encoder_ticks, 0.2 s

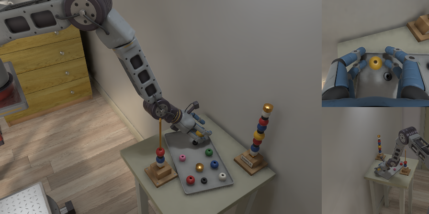R joints 37 70 88 -35 -29 107, 843 -404 39, 72 -20 -66, -27 -96 -1, 45, tips 18 -30 147, 18 31 147, -18 31 146, -18 -30 147. Torso joints 552. Camera 297 -957 761, 42 66 -62, 84 -54 0
2469,2847,3049,1654,1718,3264,45,18,-30,147,18,31,147,-18,31,146,-18,-30,147,552

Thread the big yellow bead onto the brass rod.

2468,2851,3046,1657,1717,3262,35,18,-25,147,18,26,147,-18,27,146,-18,-25,147,552
